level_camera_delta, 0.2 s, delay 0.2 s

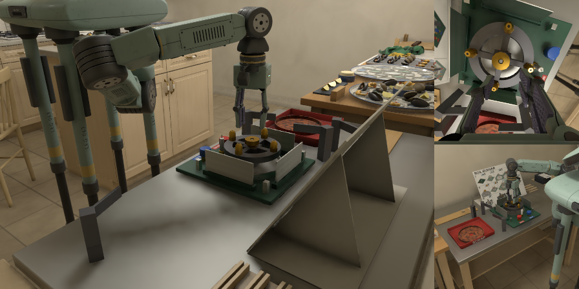R 85 309 861, 0 100 0, -92 0 38, 48. Base. Camera 445, -1 40 92, 100 2 0

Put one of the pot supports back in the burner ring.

R502499575500464500497 B500500500
